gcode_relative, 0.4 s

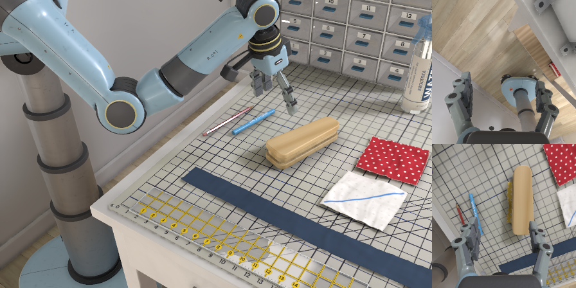R 539 -295 117, 23 8 -97, 35 -94 0, 86. L 615 241 30, 0 0 -100, 0 -100 0, 104. Camera 265 -1106 665, 13 78 -61, 98 -20 -4

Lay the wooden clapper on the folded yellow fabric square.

M2
